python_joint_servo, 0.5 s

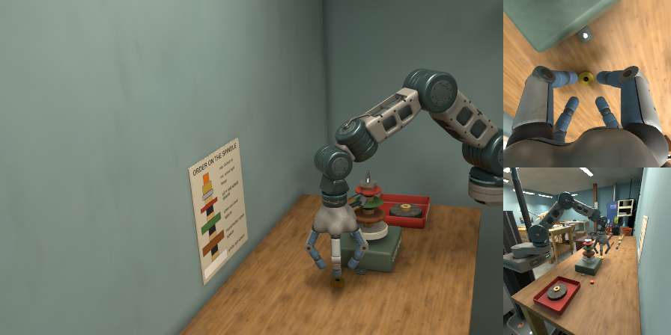R joints -15 -27 39 85 0 56 -63, 554 346 67, 0 0 -100, -27 96 0, 53, tips 0 -36 157, 36 0 157, 0 36 157, -36 0 157. Torso joints 590. Base. Camera 217 1485 724, 41 -86 -32, -91 -41 -8
arm.servo_j([-0.266, -0.472, 0.688, 1.484, 0.005, 0.971, -1.107])
arm.gripper.move(0.053)
arm.move_thumb(0.000, -0.036, 0.157)
arm.move_index(0.036, 0.000, 0.157)
arm.move_middle(0.000, 0.036, 0.157)
arm.move_ring(-0.036, 0.000, 0.157)
torso.move(0.590)
base.move(0.000, 0.000, 0.000)

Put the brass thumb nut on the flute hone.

arm.servo_j([-0.260, -0.474, 0.722, 1.497, 0.003, 0.923, -1.110])
